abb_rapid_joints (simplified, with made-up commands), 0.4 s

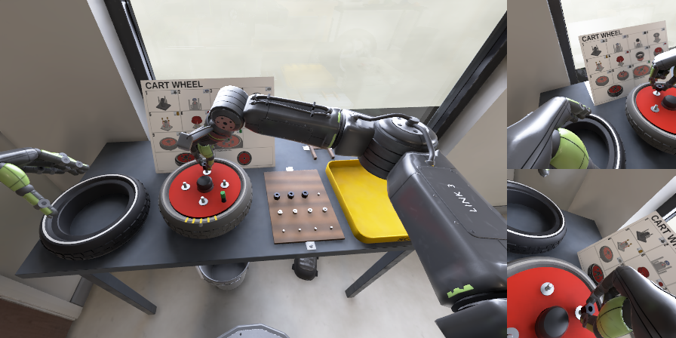R joints 89 11 -85 84 71 -62 29, 521 100 133, 0 -1 -100, 68 74 -1, 3, tips 15 34 124, 16 61 125, 7 44 68, -10 40 59, -21 40 54. L joints 115 99 -102 116 -75 58 -153, 402 360 198, 1 -50 -87, -100 -2 0, 96, tips 15 12 123, 21 -106 124, 4 -106 125, -13 -107 122, -28 -104 102. Torso joints 354. Base. Head -4 45. Camera 103 -3 525, 70 -5 -71, -7 -100 0
T_ROB_R: MoveAbsJ [88.5,11.1,-84.7,84.2,70.8,-62.0,29.1], v10, fine, tool0;
T_ROB_R: g_MoveTo 2.9;
T_ROB_R: Set_thumb [14.8,34.4,124.3];
T_ROB_R: Set_index [15.6,60.6,125.2];
T_ROB_R: Set_middle [6.6,44.0,67.9];
T_ROB_R: Set_ring [-9.8,40.2,59.4];
T_ROB_R: Set_little [-21.2,39.7,53.7];
T_ROB_L: MoveAbsJ [114.9,98.5,-102.4,116.0,-75.5,58.0,-153.0], v10, fine, tool0;
T_ROB_L: g_MoveTo 96.0;
T_ROB_L: Set_thumb [15.0,12.0,123.1];
T_ROB_L: Set_index [21.1,-105.6,124.2];
T_ROB_L: Set_middle [4.0,-106.2,125.3];
T_ROB_L: Set_ring [-12.6,-106.9,121.5];
T_ROB_L: Set_little [-28.2,-104.4,102.2];
Set_torso [353.8];
Set_base [0.0,0.0,0.0];
Set_head [-4.0,45.0];

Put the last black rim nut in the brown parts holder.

T_ROB_R: MoveAbsJ [89.5,20.1,-82.4,92.2,72.5,-64.8,29.0], v150, fine, tool0;
T_ROB_R: g_MoveTo 0.0;
T_ROB_R: Set_thumb [17.0,54.2,117.3];
T_ROB_R: Set_index [18.8,41.7,118.2];
T_ROB_R: Set_middle [6.6,44.0,64.3];
T_ROB_R: Set_ring [-9.8,41.3,57.3];
T_ROB_R: Set_little [-21.3,40.7,51.2];
T_ROB_L: MoveAbsJ [115.0,98.5,-102.3,116.1,-75.6,58.0,-152.9], v10, fine, tool0;
